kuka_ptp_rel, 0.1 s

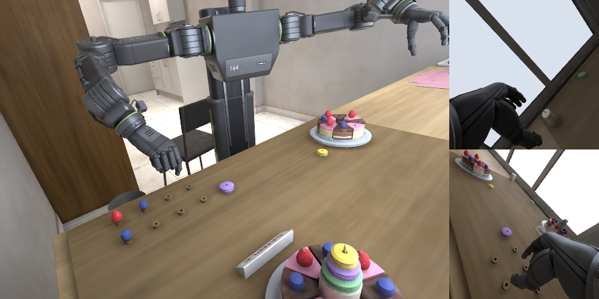R joints 92 79 -107 89 122 -49 -47, 496 -402 91, -5 6 -100, 73 68 1, 20, tips 13 17 105, 13 62 105, 6 37 62, -8 34 56, -18 32 50. L joints 97 80 -86 121 51 -58 56, 543 330 272, 37 2 -93, -93 -5 -37, 60, tips 13 -3 105, 17 -76 105, 4 -75 105, -10 -76 102, -23 -77 91. Torso joints 685. Base. Camera 1001 -426 369, -85 28 -44, 36 93 -11

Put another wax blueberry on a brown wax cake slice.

R: PTP_REL {A1 -1.00, A2 -1.17, A3 0.03, A4 -4.65, A5 2.83, A6 -1.76, A7 -4.41}
L: PTP_REL {A1 -0.05, A2 0.03, A3 -0.03, A4 0.04, A5 -0.09, A6 0.05, A7 0.06}
